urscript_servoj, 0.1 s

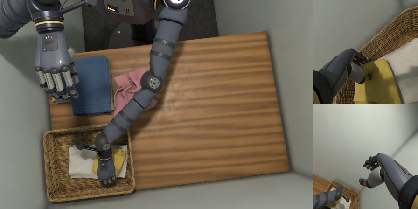R joints 114 13 -50 93 52 -92 50, 511 38 603, 57 23 -79, 73 30 61, 40, tips 15 19 124, 21 74 126, 4 74 126, -12 75 122, -27 76 109. L joints 76 0 -73 31 27 -50 57, 821 84 80, 25 5 -97, -95 -18 -25, 38, tips 15 -20 125, 21 -73 125, 4 -73 125, -13 -74 122, -27 -76 109. Torso joints 643. Base. Camera 559 264 1169, -9 -2 -100, -24 97 0
servoj([1.9921, 0.2210, -0.8697, 1.6277, 0.9121, -1.6085, 0.8677]) # right
rq_move(149) # right
set_thumb([0.015, 0.019, 0.124]) # right
set_index([0.021, 0.074, 0.126]) # right
set_middle([0.004, 0.074, 0.126]) # right
set_ring([-0.012, 0.075, 0.122]) # right
set_little([-0.027, 0.076, 0.109]) # right
servoj([1.3272, -0.0009, -1.2734, 0.5344, 0.4778, -0.8791, 0.9874]) # left
rq_move(155) # left
set_thumb([0.015, -0.020, 0.125]) # left
set_index([0.021, -0.073, 0.125]) # left
set_middle([0.004, -0.073, 0.125]) # left
set_ring([-0.013, -0.074, 0.122]) # left
set_little([-0.027, -0.076, 0.109]) # left
set_torso([0.643])
set_base([0.000, 0.000, 0.0000])

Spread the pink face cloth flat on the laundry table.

set_thumb([0.015, 0.019, 0.125]) # right
set_middle([0.004, 0.075, 0.126]) # right
servoj([1.3229, 0.0034, -1.2811, 0.5440, 0.4573, -0.8712, 1.0090]) # left
rq_move(139) # left
set_thumb([0.015, -0.018, 0.125]) # left
set_index([0.021, -0.076, 0.125]) # left
set_middle([0.004, -0.076, 0.125]) # left
set_ring([-0.013, -0.076, 0.122]) # left
set_little([-0.027, -0.078, 0.109]) # left
set_base([0.000, 0.000, -0.0002])
